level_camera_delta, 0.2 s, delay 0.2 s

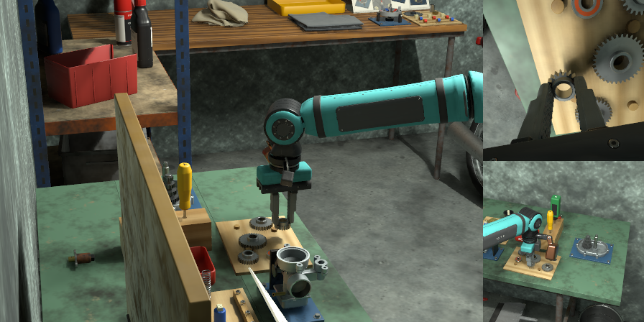R 95 809 1577, 0 100 0, -97 0 -25, 24. Base. Camera 1730, 0 39 92, 100 0 0

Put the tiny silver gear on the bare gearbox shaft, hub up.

R500421500500500500476
